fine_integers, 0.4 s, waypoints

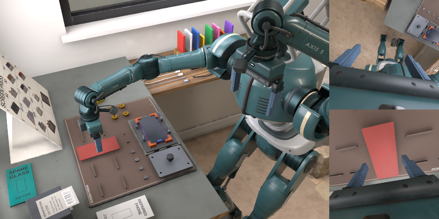R 616 -286 60, 0 0 -100, 14 99 0, 84. L 348 177 436, 0 0 -100, 0 -100 0, 110. Base. Camera 879 600 936, -42 -65 -64, -83 55 -2
61571,-28634,5951,-2258,-31288,-53,8367,34770,17711,43600,31412,22,11,11000,0,0,0

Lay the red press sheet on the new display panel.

61906,-28731,2804,-2918,-31310,23,8367,34761,17694,43598,31408,22,3,11000,7,2,0
